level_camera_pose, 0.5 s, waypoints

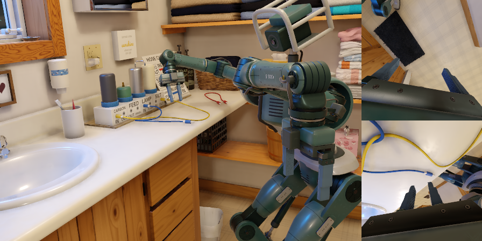R -39 334 1603, 17 87 -46, 95 -1 33, 32. L 233 319 658, 0 100 0, 25 0 -97, 110. Base. Camera 442, -1 26 96, 100 5 0
R490584651517587454595499533032 L558580414500600500525500403110 B500500500

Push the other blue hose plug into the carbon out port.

R497587642540587470561499579032
